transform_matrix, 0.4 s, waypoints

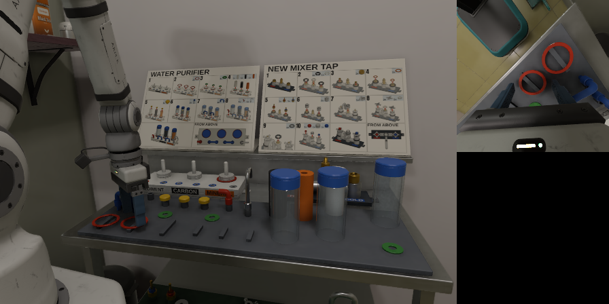R 430 92 40, 0 0 -100, 55 83 0, 78. Camera -92 -338 343, 91 33 -25, 33 -94 -4
matrix: -0.832 0.555 0.000 0.430 0.555 0.832 -0.001 0.092 -0.001 -0.001 -1.000 0.040; gripper: 0.078

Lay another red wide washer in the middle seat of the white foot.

matrix: -0.832 0.555 0.001 0.430 0.555 0.832 -0.001 0.091 -0.002 0.000 -1.000 0.027
